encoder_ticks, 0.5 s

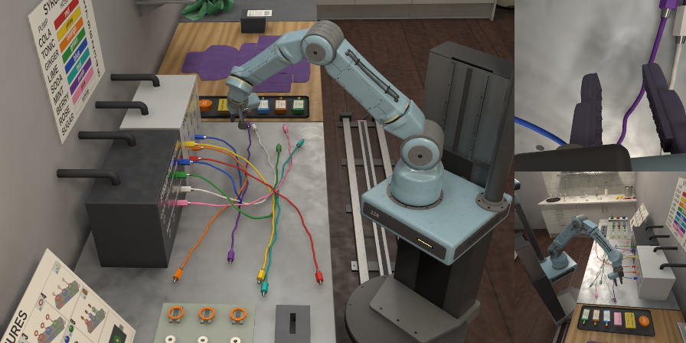R joints 59 42 -12 89 -23 35 41, 263 -599 90, -11 -40 -91, -96 27 0, 31. Torso joints 516. Base. Camera 1356 788 1128, -53 -62 -58, -74 67 -3
2718,2525,1909,3065,1781,2452,2515,31,516,0,0,2048

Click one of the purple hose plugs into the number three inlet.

2687,2578,1812,3028,1809,2517,2656,31,516,0,0,2048
